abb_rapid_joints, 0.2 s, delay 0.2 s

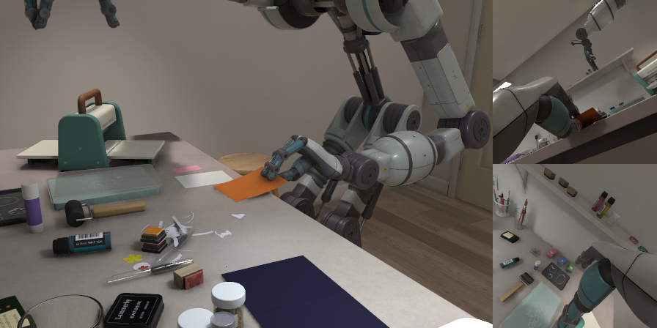R joints 128 23 -84 89 -117 84 -114, 850 43 1110, 0 0 -100, 100 0 0, 119, tips 21 -14 152, 30 130 154, 6 130 155. L joints -6 12 3 125 15 17 1, 518 250 776, 92 -10 -38, -38 -3 -92, 0, tips 22 -46 153, 30 -65 155, 5 -65 155. Torso joints 396. Camera 1155 1010 1107, -57 -77 -29, -80 60 0
T_ROB_R: MoveAbsJ [127.6,22.8,-83.8,88.8,-117.3,83.8,-114.1], vmax, fine, tool0;
T_ROB_R: g_MoveTo 119.0;
T_ROB_R: Set_thumb [21.3,-13.5,151.9];
T_ROB_R: Set_index [30.0,129.6,153.6];
T_ROB_R: Set_middle [5.7,130.2,154.5];
T_ROB_L: MoveAbsJ [-6.1,12.2,3.2,124.8,15.1,16.6,0.6], vmax, fine, tool0;
T_ROB_L: g_MoveTo 0.0;
T_ROB_L: Set_thumb [21.6,-46.2,153.2];
T_ROB_L: Set_index [29.7,-64.6,155.0];
T_ROB_L: Set_middle [5.4,-65.3,155.0];
Set_torso [395.7];

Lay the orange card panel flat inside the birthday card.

T_ROB_L: MoveAbsJ [-4.5,11.5,4.6,130.3,15.6,9.4,0.5], vmax, fine, tool0;
T_ROB_L: Set_thumb [22.1,-54.3,150.2];
T_ROB_L: Set_index [29.7,-57.3,152.2];
T_ROB_L: Set_middle [6.3,-62.0,153.0];
